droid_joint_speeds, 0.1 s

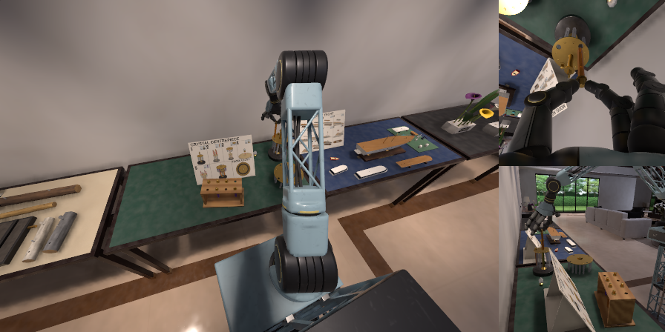R joints 20 42 -1 78 -16 42 -40, 852 -365 336, 21 -29 -93, 87 49 4, 8, tips 0 -17 176, 30 94 177, 0 15 178, -30 94 177. Torso joints 663. Base. Head -22 48. Camera 13 173 963, 62 -25 -74, -38 -93 0

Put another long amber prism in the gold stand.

[0.00, 0.00, 0.00, 0.00, 0.00, 0.00, 0.00, 1.00, 0.000, 0.000, 0.000, 0.000, 0.000, 0.000, 0.000, 0.000, 0.000, 0.000, 0.000, 0.000, 0.000, 0.000, 0.000, 0.00, 0.00, 0.00]
